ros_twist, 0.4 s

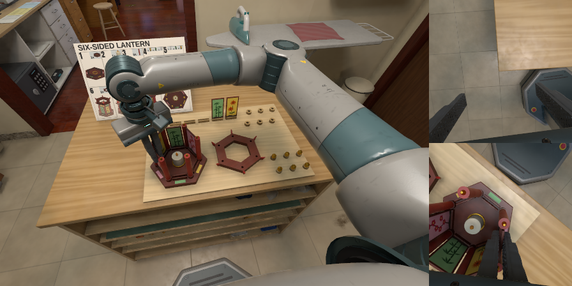R 489 68 116, 1 0 -100, -43 90 0, 8. L 409 443 228, 0 0 -100, 0 -100 0, 128. Base. Head -14 50. Camera 129 -16 578, 62 -16 -77, -25 -97 0

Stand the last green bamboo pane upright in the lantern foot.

right_twist: {linear: {x: -0.001, y: 0.001, z: 0.031}, angular: {x: 0.00, y: 0.00, z: 0.00}}
right_gripper: {position: 0.009}
left_twist: {linear: {x: 0.000, y: 0.000, z: 0.000}, angular: {x: 0.00, y: 0.00, z: 0.00}}
left_gripper: {position: 0.128}
cmd_vel: {linear: {x: 0.000, y: 0.000}, angular: {z: 0.000}}
head: {pan: 0.00, tilt: 0.00}
